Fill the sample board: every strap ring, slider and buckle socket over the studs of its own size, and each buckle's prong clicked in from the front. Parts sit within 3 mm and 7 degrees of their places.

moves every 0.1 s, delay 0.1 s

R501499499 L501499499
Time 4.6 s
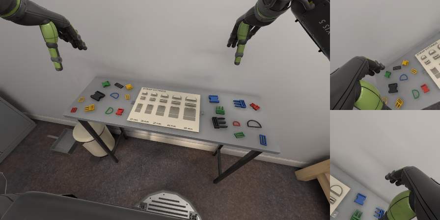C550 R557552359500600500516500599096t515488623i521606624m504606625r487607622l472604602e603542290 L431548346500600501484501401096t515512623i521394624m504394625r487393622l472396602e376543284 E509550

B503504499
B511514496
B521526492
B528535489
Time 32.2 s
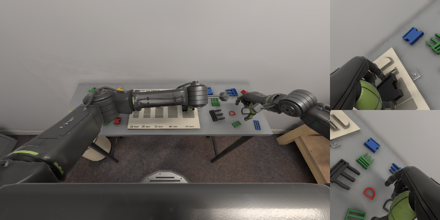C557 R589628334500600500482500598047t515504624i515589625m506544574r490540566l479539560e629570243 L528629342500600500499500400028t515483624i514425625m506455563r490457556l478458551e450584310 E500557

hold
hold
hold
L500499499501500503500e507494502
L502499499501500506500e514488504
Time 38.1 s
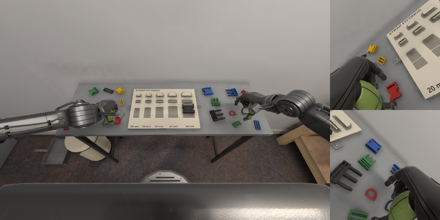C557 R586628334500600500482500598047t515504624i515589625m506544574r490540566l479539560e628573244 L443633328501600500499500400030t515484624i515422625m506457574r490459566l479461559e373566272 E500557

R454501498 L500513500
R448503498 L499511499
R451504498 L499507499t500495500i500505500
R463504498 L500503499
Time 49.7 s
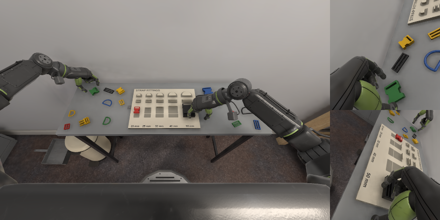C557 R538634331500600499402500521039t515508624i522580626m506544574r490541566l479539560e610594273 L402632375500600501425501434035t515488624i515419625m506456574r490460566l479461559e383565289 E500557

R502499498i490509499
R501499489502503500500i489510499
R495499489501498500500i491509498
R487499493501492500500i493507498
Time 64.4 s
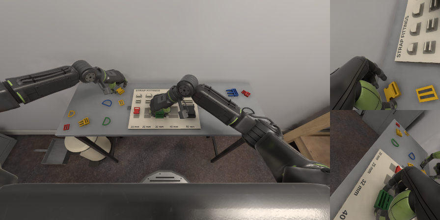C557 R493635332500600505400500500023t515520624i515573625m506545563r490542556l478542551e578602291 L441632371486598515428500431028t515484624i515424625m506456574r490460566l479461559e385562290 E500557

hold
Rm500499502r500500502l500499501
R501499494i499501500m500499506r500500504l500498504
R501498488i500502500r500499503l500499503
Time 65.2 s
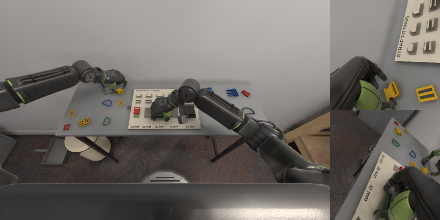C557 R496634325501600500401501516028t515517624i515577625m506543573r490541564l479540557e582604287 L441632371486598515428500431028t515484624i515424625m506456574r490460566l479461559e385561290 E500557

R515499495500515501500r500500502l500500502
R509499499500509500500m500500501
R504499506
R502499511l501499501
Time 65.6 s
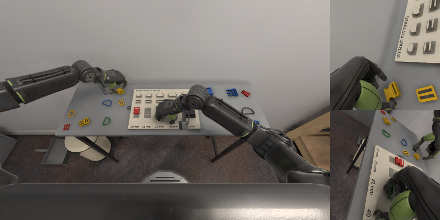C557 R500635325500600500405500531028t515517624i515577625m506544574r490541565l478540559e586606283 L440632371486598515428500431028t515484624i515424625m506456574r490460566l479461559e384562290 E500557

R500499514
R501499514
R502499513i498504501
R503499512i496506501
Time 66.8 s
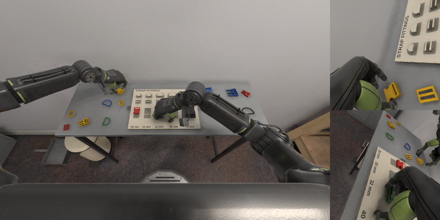C557 R497635326500600500402500518031t515517624i513583626m506544574r491541566l479539560e584604285 L441632371486598515428500431028t515484624i515424625m506456574r490460566l479461559e385562290 E500557

R489499513500486500500i502494500
R497499517t500504500i502495500
R501499512i502494500
Ri501494500
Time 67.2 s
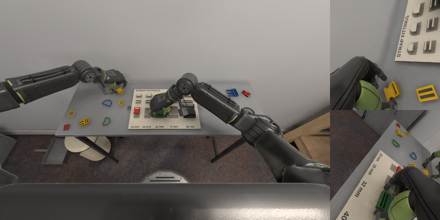C557 R493635332501600500400501501027t515519624i514578625m506544574r491541566l479539560e578601293 L441632371486598515428500431028t515484624i515424625m506456574r490460566l479461559e385562290 E500557

Rt500503501
Ri500495500
Rt501500500i500499500
Rt501505499i501493499m500500499l500500499
Rt501512497i501487497m500500497r499500497l500500498
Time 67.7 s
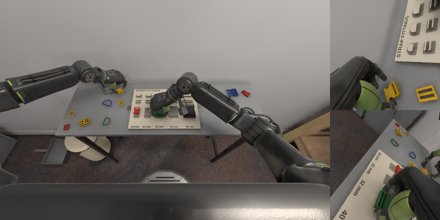C557 R493635332500600500400500501023t515521624i515573626m506544574r491541566l479539560e578601293 L441632371486598515428500431028t515484624i515424625m506456574r490460566l479461559e385561290 E500557

Rt501517496i502482496l500500497
R501499497m500500497l501500497
R501499495t501517496i502482496m500500497r500500497
Rt502517496m500500497l501501497
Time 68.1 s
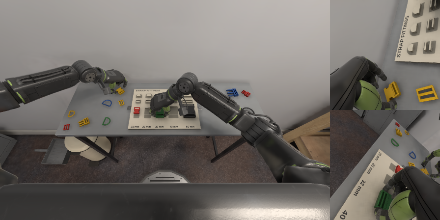C557 R493635332500600500400500501020t514522624i515572625m506544570r490540562l479539556e578601293 L441632371486598515428500431028t515484624i515424625m506456574r490460566l479461559e385561290 E500557

Rm500500497r500500497
Rm500500497r500501497l500500498
Rm500500497l500500498
Rt503513497i502487497r500500498 L501499499
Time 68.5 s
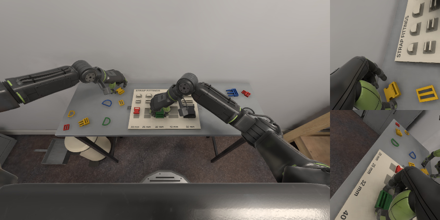C557 R493635331500600500400500501020t514522624i515572625m506544566r490541559l479539554e578601292 L441632371486598515428500431028t515484624i515424625m506456574r490460566l479461559e385561290 E500557

Rt501504499i501495499m500500501r500499500l500501500 L502501500
Rt500499500i500501500m500500502r500499502l500500501 L502504501
Rt500497500i500503500r500500502 L501509501
Rt500496500i500504500l501500501 L501512500500501500500
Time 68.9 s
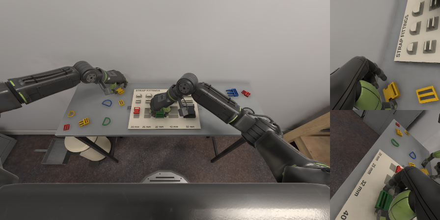C557 R493635331500600500400500501023t513520624i515574625m506544567r490540560l478540554e578601292 L441635372486598515428500431028t515484624i515424625m506456574r490460566l479461559e386563291 E500557

R501495499 L501510499
R501491500m500500502r500500501l501500501 L501506499t500495500i500505500
R503486501501500500500t501499500m500500504r500500502l500499502 L501502499
R507484503t501494500i500505500m500500505r500501503l500499504 Li500505500
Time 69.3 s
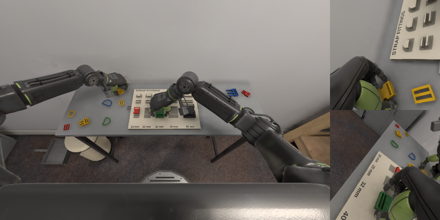C557 R493632331500600500400500501028t513518624i515577625m506544569r490540561l479540555e578601293 L441638372487598515427501431026t515482624i515425626m506456574r490460566l479461559e386564291 E500557

R517487510502499500500t501492500i500508500m500500504r500501503 L500500498500500501500t499497500i500506500
R527492517502498500500t501493500m500500503r500500502l500500503 Lt499497500i500506500
R540495526503498500500r500500502 Li500506500
R548498531504497500500 Lt500497500i500507499
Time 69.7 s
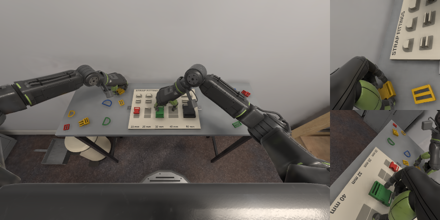C557 R505628339501600504400501499039t515510624i515584625m506544574r490541564l479539559e585596294 L441638372486598516427501431019t515477624i515430626m506456574r490460566l479461559e386564291 E500557

R553499534505497501500r500500502 Lt500496500i500507499
R555499535505497501500r500499501 L500500499t501500500i501503499
R555499535505497500500 L500495499t501493499i502509498m500500499r500500499
R554499535505497500500 L500489498500499500500t502485497i503517496m500500497r500500497l500500497
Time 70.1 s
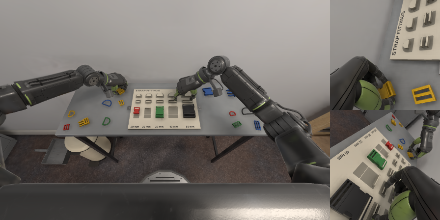C557 R525628352499600510400500495040t515509624i515585625m506544574r490540566l479539559e591593292 L441638372486598515427500431018t515477624i515432625m506456574r490460566l479461559e386564291 E500557

R554500535506497500500 L503480497500496500500t502479494i503520494
R554502535506497500500 L506477495500491500500t501486497i502513497m500500497r500500497l501500497
R548505530505498500500 L511482492500484501500t500491498i500508498m500500497r500500497l501499498
R539507525504498500500 L515488489500476501500t500491498i500509498m500500497l501499498
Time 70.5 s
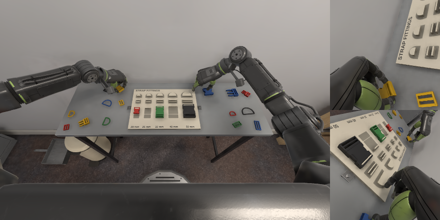C557 R551629369498598518400499490040t515509624i515585625m506544574r490540566l479539559e595586295 L443630370484598513437500422016t515476624i516433626m507456570r490460562l479460556e385562290 E500557

R527507517 L519494486500468501500t501489497i501511497m500500497r500500497l500500498
R516504510502499499500 L522497486500462500500t501486496i502513496m500500497r500499497l500500498e521511519
R507501504 L524499485500460500500t501484496i502515495m500500497l500500498e530512525
L523498484500459501500t502482496i503517495m500500497r500499498l500499498e536513527
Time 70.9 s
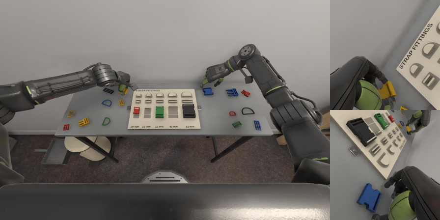C557 R559631375498598521401500488040t515509624i515585625m506544574r490540566l479539559e593584298 L452628363480598503486500401016t515476624i515433625m507456566r490460559l479460553e392566297 E500557

L523499483500459501500t502480495i503519494m500500497r500499498l500499498e542515527
R499499498500500500500 L523500483500460501500m500499498e545516525
L523499483500460501500r500499499l500499499e548516522
L523500483499460501500m500499499r500499499e550514519
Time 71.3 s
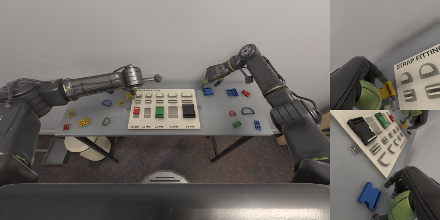C557 R559631375498598521401500488040t515509624i515585625m506544574r490540566l479539559e592584298 L460628357482598493538500407016t515476624i515434625m507456563r490459557l478459551e405571305 E500557

L523500483499459500500e548503518
R500499499 L522500482499460500500e543485519
L522500483499460501500e542472519
L520500483499460501500e540474515
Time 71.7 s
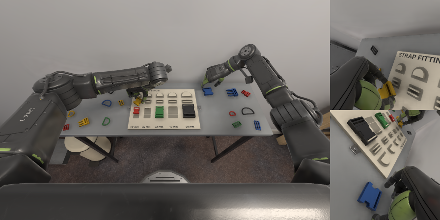C557 R559631375498598521401500488040t515509624i515585625m506544574r490540566l479539559e592584298 L472629348491598482588500452016t515476624i515434625m507455562r490458556l478458551e429568314 E500557

L518502485500465500500e531484508
L515504487500471499500e524494504
L510504491499479499500e517498502
L505502494499488500500e511499501
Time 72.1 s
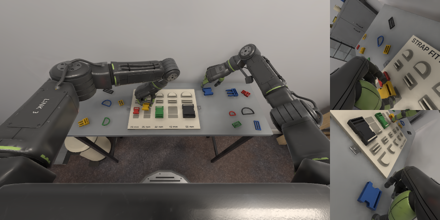C557 R559631375498598521401500488040t515509624i515585625m506544574r490540566l479539559e592584298 L478630343499598480600500491016t515476624i515434625m507455562r490458556l478458551e437564316 E500557

L502501497500495500500t501484496i502516496r499499499e505500500
L500500498t501490498i502510498e502500500
Lt500492498i501508498
hold
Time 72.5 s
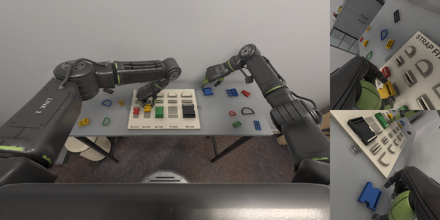C557 R559631375498598521401500488040t515509624i515585625m506544574r490540566l479539559e592584298 L479631342500598479600500499017t515476624i515433625m507455562r490457556l478458551e440564317 E500557

Lt501492498
hold
R498498499 L498499499
R497498499
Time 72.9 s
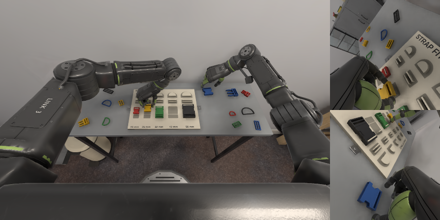C557 R559631375498598521401500488040t515509624i515585625m506544574r490540566l479539559e592584298 L479631342500598479600500499017t515477624i515433625m507455562r490457556l478458551e440564317 E500557

L498499499
hold
hold
hold
L499500499499500499500
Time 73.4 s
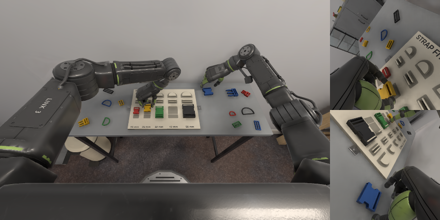C557 R559631375498598521401500488040t515509624i515585625m506544574r490540566l479539559e592584298 L479631342500598479600500499017t515477624i515433625m507455562r490457556l478458551e440564317 E500557

L498500499499501499500e501495501
L497500498499501499500e501493502
L498500498499501500500e502494501
L499501498e504497501
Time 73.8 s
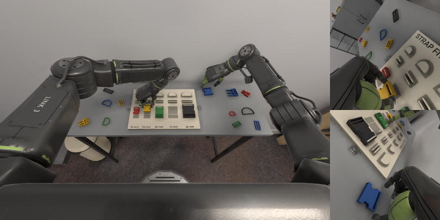C557 R559631375498598521401500488040t515509624i515585625m506544574r490540566l479539559e592584298 L479631342501597478600499498017t515477624i515433625m507455562r490457556l478458551e439562317 E500557

L499502499e504495501
L499503499e504496501
L499503499e502497500
L499503499e503500500
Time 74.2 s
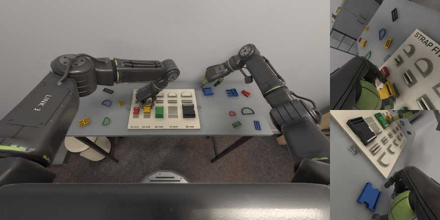C557 R559631375498598521401500488040t515509624i515585625m506544574r490540566l479539559e592584298 L479633342500597477600499497017t515477624i515433625m507455562r490457556l478458551e440560317 E500557

L499503499e503502500
hold
L499500499
hold
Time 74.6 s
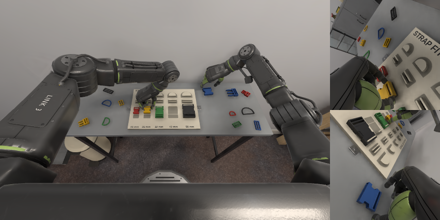C557 R559631375498598521401500488040t515509624i515585625m506544574r490540566l479539559e592584298 L479634342500597477600499497017t515477624i515433625m507455562r490457556l478458551e441560317 E500557

hold
R498501498 L499501499
R498505498 L499503499t500493499i501506499
R498510499501499501500 Lt500498500i500502500
R498512499 L499501499t500501500i500499500
R499510499 Lt500503500i500497500
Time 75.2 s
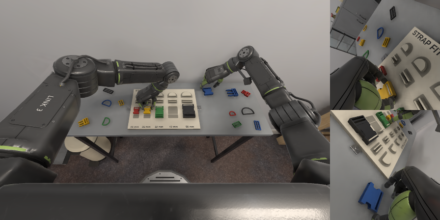C557 R558635375497598521401499487040t515509624i515585625m506544574r490540566l479539559e591585297 L478635342500597477600499497018t515477624i515432626m507455562r490457556l478458551e441561317 E500557

R499506499t500505500i500495500 Lt500503500
R499503499 L499495499
Rt500505500i500495500 L499491498t500499500
Rt500505500i500495500 L496486498500501499500t500499500i500497500m500501504r500501504l501502502e496487502
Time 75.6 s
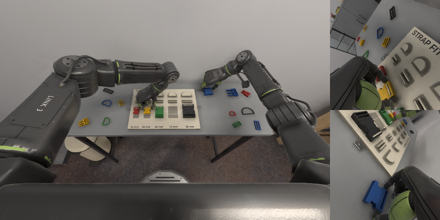C557 R558637375497598521401499487035t515512624i515580625m506544574r490540566l479539559e590586297 L478634342500597477600499497022t515480624i515430625m507455562r490457556l478458551e441560317 E500557

Ri500495500 L490484497501503499500t500503500i500494500m500501506l500501503e490479502
Ri501495500 L477487494502509500500i500494500r500502507l501502506e477479500
Rt501504500i501495500 L463492491503514500500t500504500m500500506l500500504e465475497
Rt501503500e499500501 L446497486504520499500m499500506r500500504l500500502e450472491
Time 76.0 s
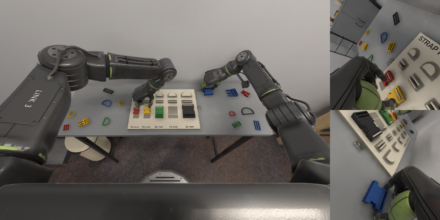C557 R558638375497598521401499487030t515515624i515576625m506544574r490540566l479539559e590586298 L471629341499598480599499487027t515482624i515424625m507456568r490459561l478460555e430551317 E500557

R499499498t501511499i501489498m500500498r500501498l500500499 L435499483505525498500r500500502l500500502e433478481
R499494498t502518497i502482496m500500497r500500497l501500497 L429500481506528498500r500500502
R498488498t501520496i502480495m500500497 L428500480506529497500m500500501
R494481496500501500500t501522496i502480496m500500497r500500497 L431502480505528496500r500500502l501500501
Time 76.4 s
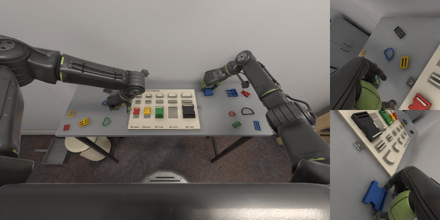C557 R558637375497598521401499487027t515516624i515574625m506544572r490540564l479539557e591586297 L443630335495599490587499451028t515483624i515423625m506456573r490459565l478460558e399543304 E500557

R489477492m500500497r500500497l501501498 L434502481505527496500
R479481485500502500500t502521496m500500497l501501498 L442504483505524496500
R467488477500502500500m500500497r500500497l500500498 L449506486504521496500l500501501e450520415
R456494470500503500500i503479495m500500497l500500498e507513488 L462505490503516497500e468522429
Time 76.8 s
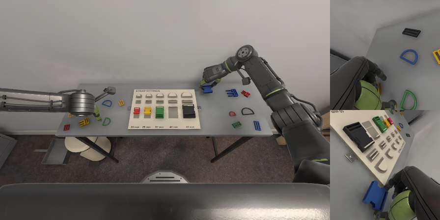C557 R553629372497598521401500489027t515517624i515574625m507544569r491540561l479540555e594586295 L419631329498600497564499423028t515483624i515423625m506456574r490459566l479460559e376543280 E500557

R447498465500504500500 L474503493502510499500e484513454
R443499463500505500500m500500497r499501498l500501498 L487500497e495505478
R443502463499505501500 L496500499501501500500
R449502466499504501500 L500500500
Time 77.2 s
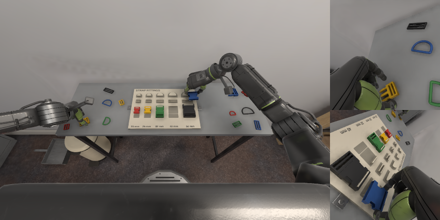C557 R531627358500598522400501495027t515517624i515574625m507544565r490540559l479540553e596591291 L406632327500600500550500414028t515483624i515423625m506456574r490459566l478461560e367549259 E500557

R457503470500503501500m500501498r500501498l500501499
R469503479
R481502487500501501500
R492500493r500502499l500501499
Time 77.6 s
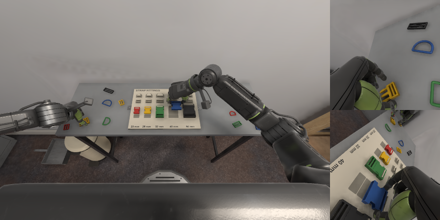C557 R511629346500598522400500500027t515517624i515574625m507545563r490542556l478541551e590597290 L406632327501600501550500414028t515483624i515423625m506456574r490459566l478461560e367549258 E500557

hold
R501499499500500500500
hold
hold
hold
